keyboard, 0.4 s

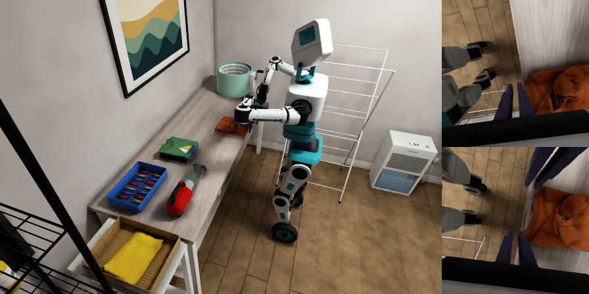R 247 1061 1623, -16 98 -8, -94 -13 31, 15. L 187 1051 1503, 6 99 15, -93 0 38, 12. Base. Camera 1111, 0 62 78, 100 0 0

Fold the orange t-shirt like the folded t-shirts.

R> a6 r24 s3 i5 q3 j7 z17 L> a26 r38 s5 e4 l2 z20
